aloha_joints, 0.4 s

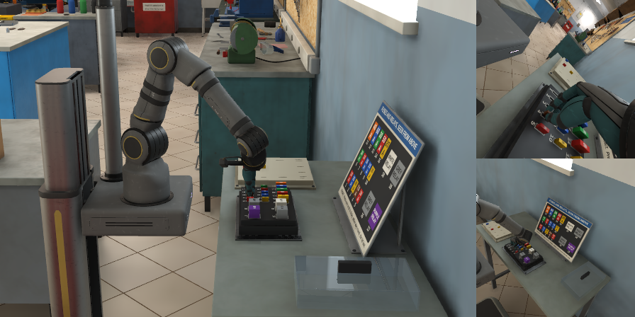R joints 30 12 3 124 40 68 -136, 349 -28 39, 1 6 -100, 7 100 6, 0, tips 13 32 104, 19 44 106, 5 46 105. Torso joints 523. Base. Camera 313 -1685 681, 0 95 -31, 100 0 1
[0.519, 0.208, 0.058, 2.161, 0.697, 1.186, -2.369, 0.00, 0.013, 0.032, 0.104, 0.019, 0.044, 0.106, 0.005, 0.046, 0.105, 0.523, 0.000, 0.000, 0.000]

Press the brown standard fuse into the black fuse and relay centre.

[0.519, 0.236, 0.059, 2.168, 0.703, 1.159, -2.391, 0.00, 0.017, 0.052, 0.095, 0.017, 0.033, 0.101, 0.005, 0.037, 0.101, 0.522, 0.000, 0.000, 0.000]
